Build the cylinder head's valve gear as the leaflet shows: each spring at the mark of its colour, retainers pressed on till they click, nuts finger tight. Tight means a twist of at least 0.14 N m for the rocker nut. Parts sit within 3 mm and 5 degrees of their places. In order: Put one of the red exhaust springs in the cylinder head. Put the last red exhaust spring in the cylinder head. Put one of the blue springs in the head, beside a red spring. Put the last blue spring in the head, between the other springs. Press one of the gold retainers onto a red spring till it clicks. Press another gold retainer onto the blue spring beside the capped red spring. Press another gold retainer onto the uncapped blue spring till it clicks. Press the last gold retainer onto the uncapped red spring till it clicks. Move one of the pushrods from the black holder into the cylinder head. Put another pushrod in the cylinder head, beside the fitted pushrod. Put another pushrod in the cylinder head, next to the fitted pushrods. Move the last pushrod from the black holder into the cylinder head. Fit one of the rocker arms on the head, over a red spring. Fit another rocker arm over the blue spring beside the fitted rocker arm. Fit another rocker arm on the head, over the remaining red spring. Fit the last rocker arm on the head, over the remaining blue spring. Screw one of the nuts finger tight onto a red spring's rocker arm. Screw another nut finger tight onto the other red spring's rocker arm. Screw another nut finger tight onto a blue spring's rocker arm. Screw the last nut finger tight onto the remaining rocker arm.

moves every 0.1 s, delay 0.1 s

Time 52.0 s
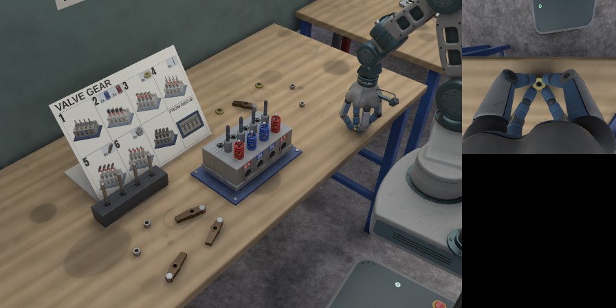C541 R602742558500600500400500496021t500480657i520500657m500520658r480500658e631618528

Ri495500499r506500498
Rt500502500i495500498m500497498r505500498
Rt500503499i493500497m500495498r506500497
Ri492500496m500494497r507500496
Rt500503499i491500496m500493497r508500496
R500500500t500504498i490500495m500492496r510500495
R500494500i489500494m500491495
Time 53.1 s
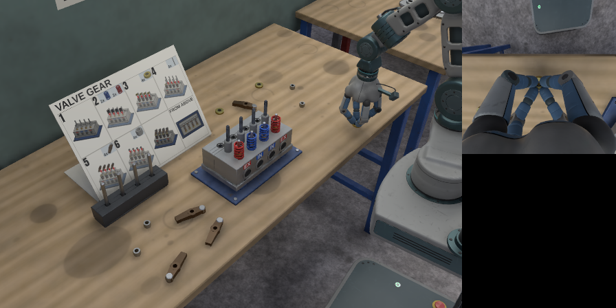C541 R598733556500600500400500497011t500484655i515500655m500514655r485500655e634615522

R465469485
R463469483500500500500
R462469483
R462469483
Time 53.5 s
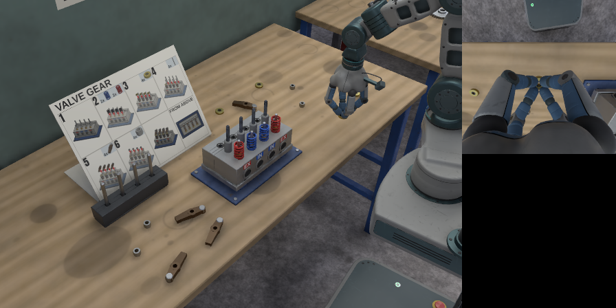C541 R583719549500600500400500497011t500484655i515500655m500514655r485500655e633613517

R462469484
R462469483
R461470483
R461471483
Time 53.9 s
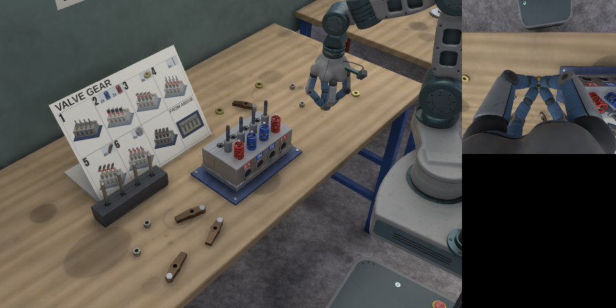C541 R566705541500600500400500497011t500484655i515500655m500514655r485500655e628612515

R460473483
R459476482e474504503
R457479481
R458486482
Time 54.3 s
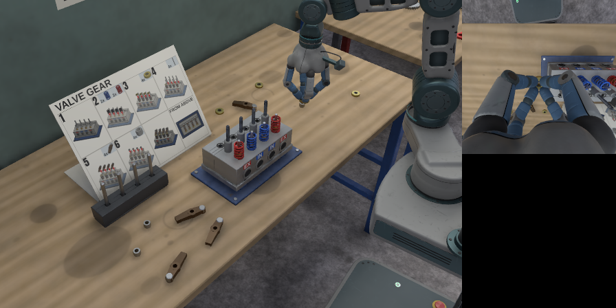C541 R549694533500600500400500497011t500484655i515500655m500514655r485500656e617613516

R459494483
R468505486
R478512490
R488514494
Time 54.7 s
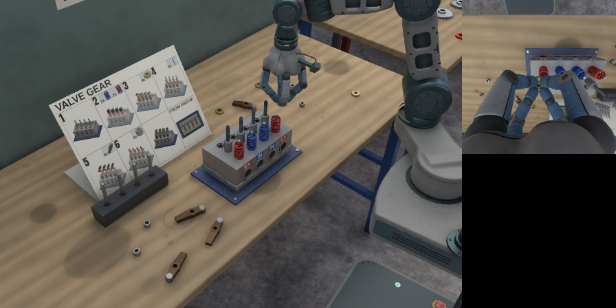C541 R534695527501600500400501497011t500484655i515500655m500514655r485500656e604616515

R495512498
R499507500
R500502500
hold
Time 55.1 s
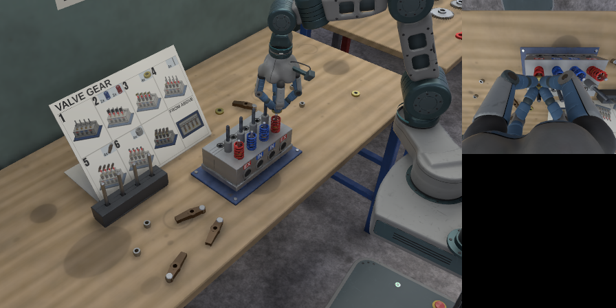C541 R533699526500600500400500497011t500484655i515500655m500514655r485500656e602616515

hold
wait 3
R500501500
R500503500
R500505500
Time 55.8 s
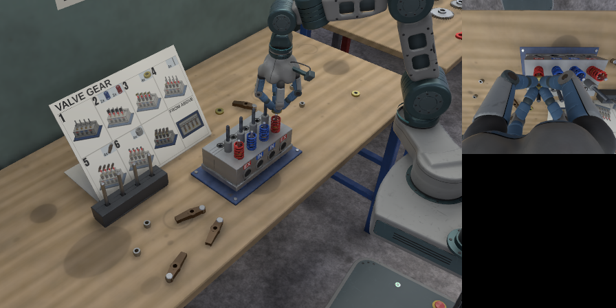C541 R533699526500600500400500497011t500484655i515500655m500514655r485500656e602616515

R501506500
R501505500
R500505500
R500505500
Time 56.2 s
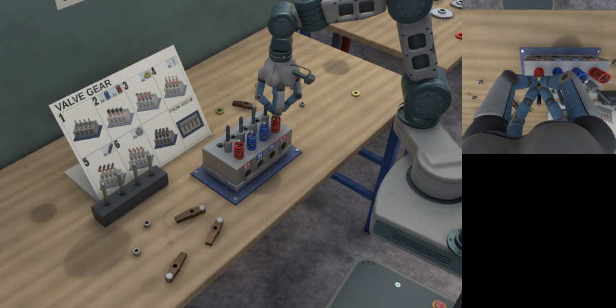C541 R533701526500600500400500497011t500484655i515500655m500514655r485500656e602616515

R500505500
R500505500
R500506500
R500506500
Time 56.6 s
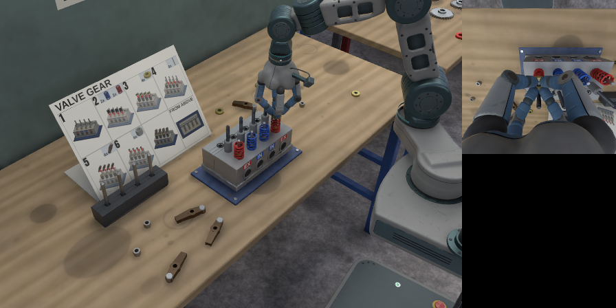C541 R533704526500600500400500497011t500484655i515500655m500514655r485500656e601617515

R500505500
R500504500
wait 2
R501502500t500506497i487500493m500488494r513500493
R501500500t500501499i495500497m500496497r505500497
Rt500496502i504500501m500505501r496500501
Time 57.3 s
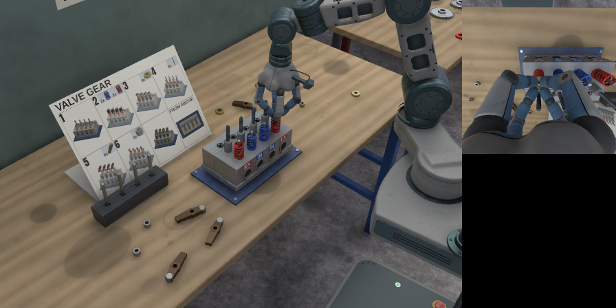C541 R533705526499600500400499497011t500484655i515500655m500514655r485500656e601617516

Rt500494503i507500502m500508503r493500502
Rt500493503i508500502m500509503r491500502
Rt500496501i507500502m500506502r491500502
R499498500i503500501m500502501r496500501
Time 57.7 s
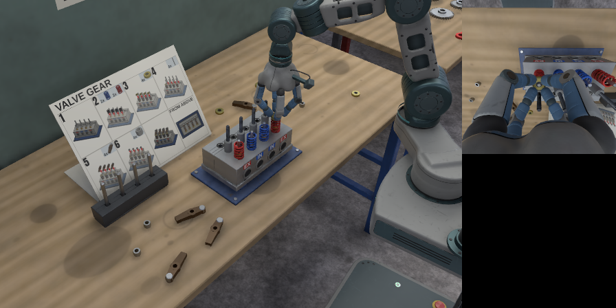C541 R533705526500600500400500496022t500479657i520500657m500520657r481500657e601617516

R500491500r500500501
R501483501i499500500r501500500
R507476508i499500500
R516474517r501500500
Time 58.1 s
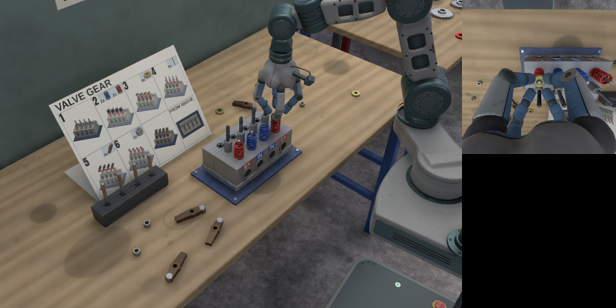C541 R533701526500600500400500496026t500478657i523500658m500522658r477500658e602616515

R527479527
R534487534
R537494538
R538499539
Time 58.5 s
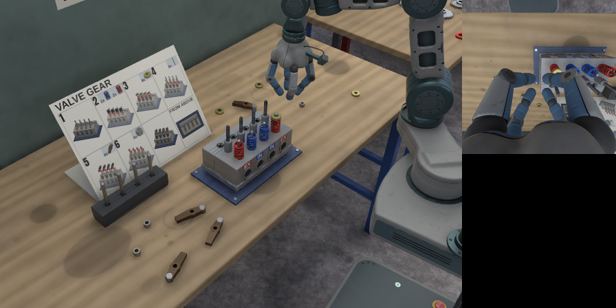C541 R544692537500600500400500497026t500478657i522500657m500522658r478500658e612614517

R538503539
R538506539
R537508539
R537510539e516503510
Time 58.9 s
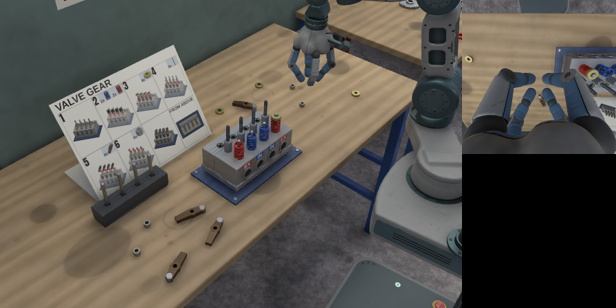C541 R562693556500600500400500496026t500478657i522500657m500522658r478500658e623614520

R537511538e515504512
R538512538
R537514538
R536515537
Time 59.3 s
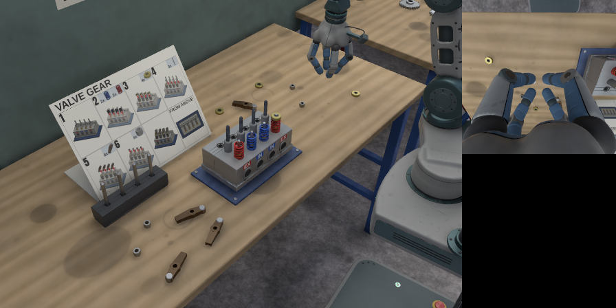C541 R576698571500600499400500496026t500478657i522500657m500522658r478500658e628615525

R536516537
R535517537
R535519537
R535521536
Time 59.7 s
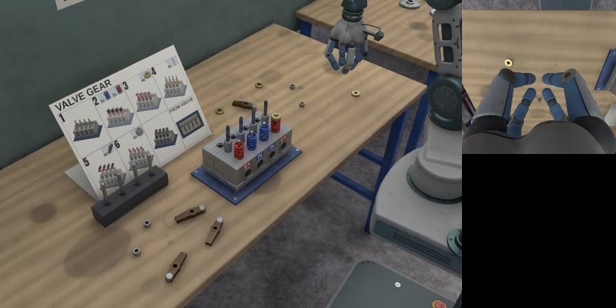C541 R592705588500600499400500496026t500478657i522500657m500522658r478500658e631617532

R533524533
R529526530
R522526522
R514525515
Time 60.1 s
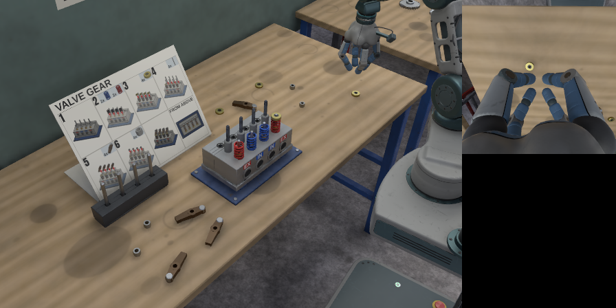C541 R606715602500600499400500496026t500478657i522500657m500522658r478500658e634623542

R506520508
R502514503
R500507500
hold
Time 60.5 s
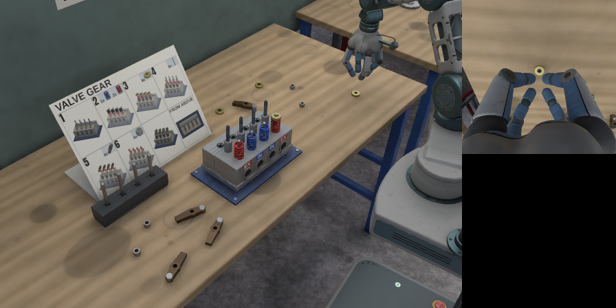C541 R610724607500600499400500496026t500478657i522500657m500522658r478500658e634626547

hold
R500500499
hold
hold
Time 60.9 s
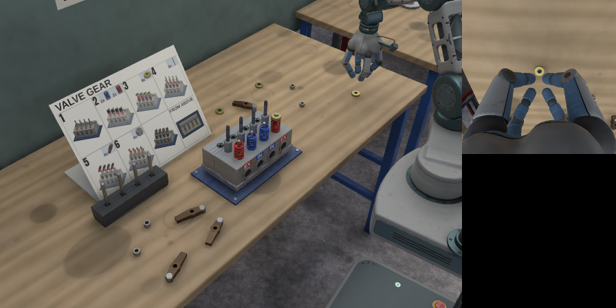C541 R610725607500600500400500496026t500478657i522500657m500522658r478500658e634626547

hold
R500507500
R500516500e501508505
R500524499
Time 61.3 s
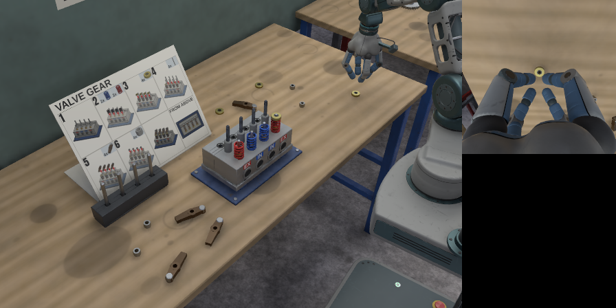C541 R610727607500600500400500496026t500478657i522500657m500522658r478500658e634627548

R500527499
R499525499
R500521500
R501516500
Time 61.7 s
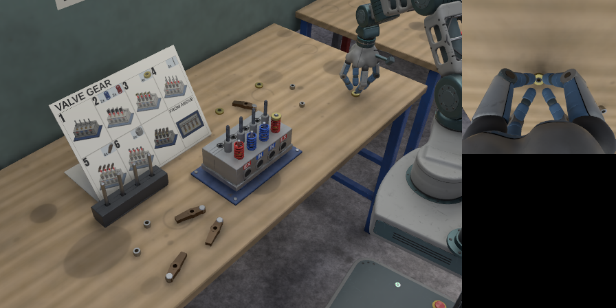C541 R610738606500600500400500496026t500478657i522500657m500522658r478500658e633631551

R500511500
hold
hold
hold
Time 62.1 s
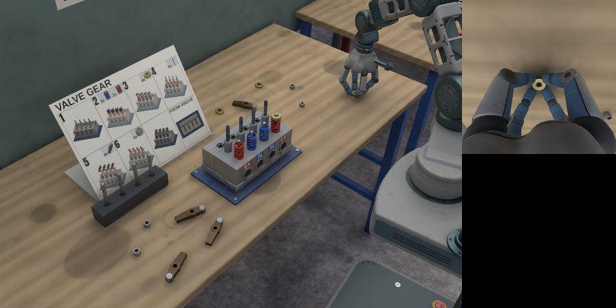C541 R610742606500600500400500496026t500478657i522500657m500522658r478500658e632633553

hold
Rt500504500i495500500m500494499r506500499
hold
Rt500505500i495500500m500497500r501500500
Rt500502499i495500498m500496498r505500498
Rt500504498i491500495m500492496r508500496
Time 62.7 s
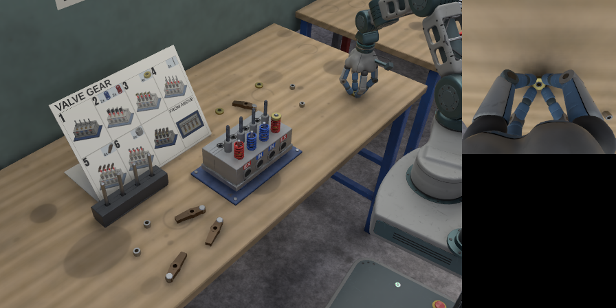C541 R610741606500600500400500497020t500481658i520500659m500520658r480500658e632633553

Rr509500496
Rt500504498i492500496m500492496r508500496
Rt500503499i494500498m500494498r506500498
Rt500504498i493500497m500493497r507500497
Ri492500496m500492496r509500496
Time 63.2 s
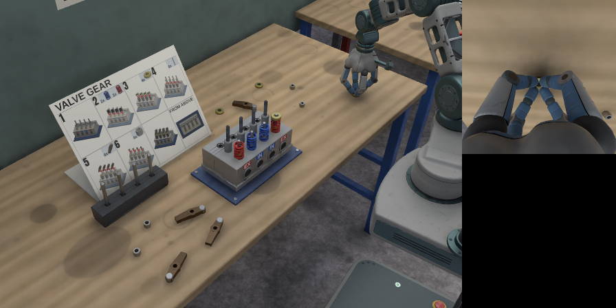C541 R610741606500600500400500496011t500485656i515500656m500515656r485500656e632633553

Rt500504498i491500495m500491495r510500495
Rt500505498i490500495m500489495r511500495
Rt500506497i488500494m500488494r512500494
R500501500i487500493m500487493r513500493
R500494499t500507496i486500492m500486492r514500492
R499485498t500508496i485500492m500485492r515500492
R491479490i484500491m500484491r516500491
R481478481
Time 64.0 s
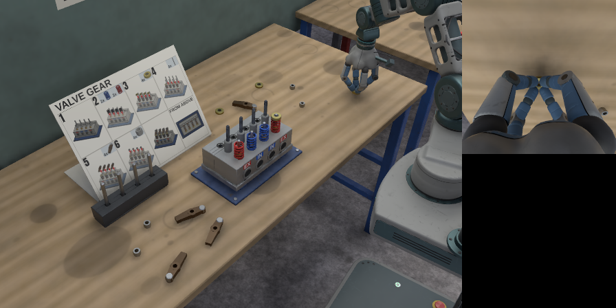C541 R610737605500600500400500497011t500485655i515500656m500515656r485500656e632631551

R472477472
R468476467
R466476465
R465476465
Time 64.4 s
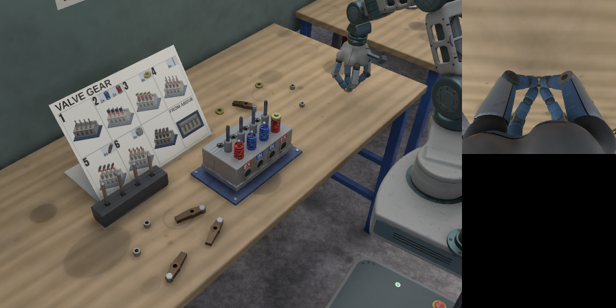C541 R597727593500600501400500497011t500485655i515500656m500515656r485500656e630624542

R465477464
R465477464
R466476464
R466476465e495495483
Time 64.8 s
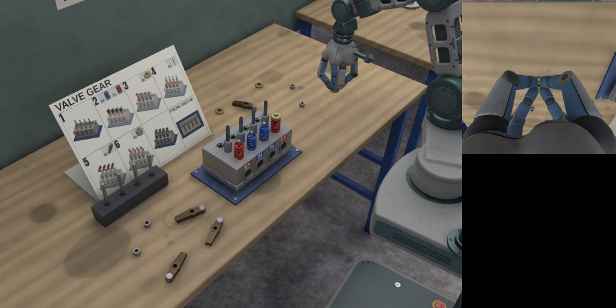C541 R582717577500600501400500497011t500485655i515500656m500515656r485500656e626618531

R465477465
R465478465
R464478464
R464479464
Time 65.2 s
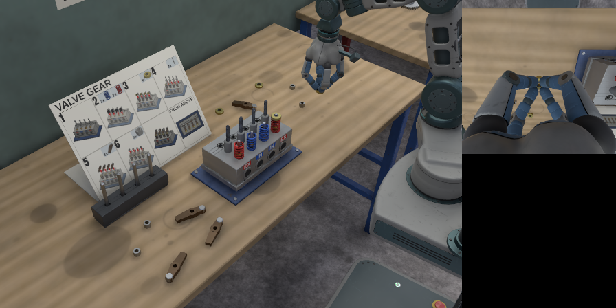C541 R567707562500600501400500497011t500485655i515500656m500515656r485500656e623616524

R465480464
R465481464
R464482463
R463484462
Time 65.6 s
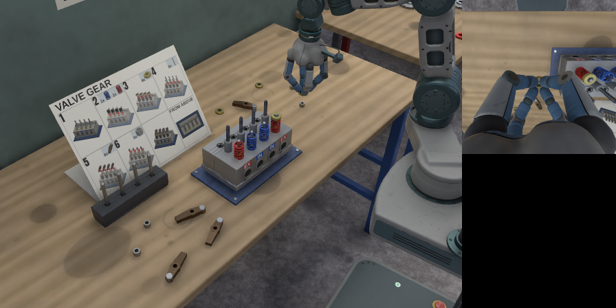C541 R550697544500600500400500497011t500485655i515500656m500515656r485500656e616614518

R463487462
R463490462
R463495463
R465500465
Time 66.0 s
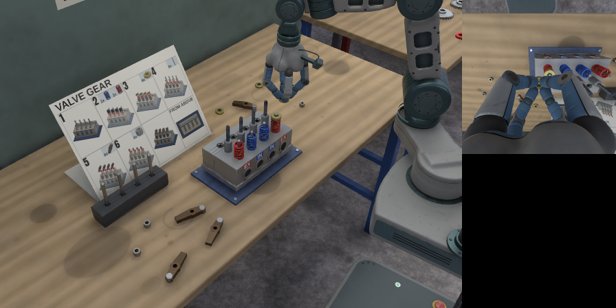C541 R536693529500600500400500497011t500485655i515500656m500515656r485500656e607615516

R472507471
R480512479e481507497
R488513488
R495512495
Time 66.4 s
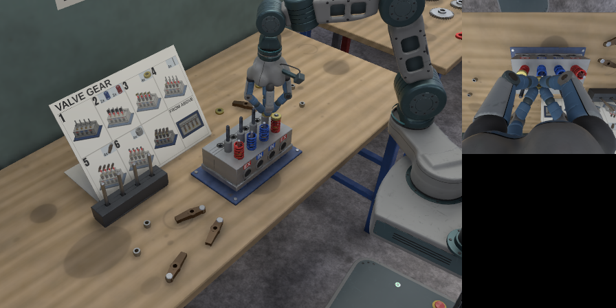C541 R525697517500600500400500497011t500485655i515500656m500515656r485500656e595617512

R498507498
hold
hold
hold
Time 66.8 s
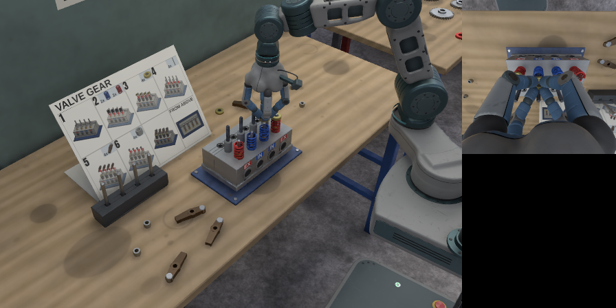C541 R524699516500600500400500496011t500485655i515500656m500515656r485500656e594618512

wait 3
R500501500
R500504500
R501505500
R501505500
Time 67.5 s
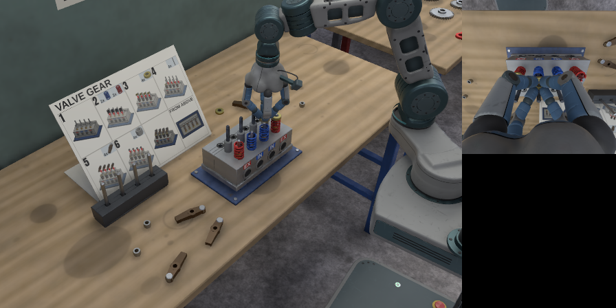C541 R524700517500600500400500496011t500485655i515500656m500515656r485500656e594618512

R500505501
R500505501
R500505501
R500505500
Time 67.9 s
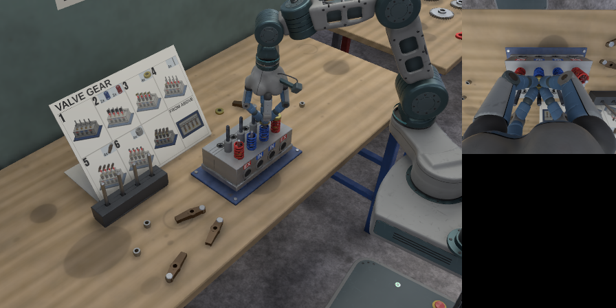C541 R524702517500600500400500497011t500485655i515500656m500515656r485500656e594618513

R501506500
R501506500
R501505500
R500505500
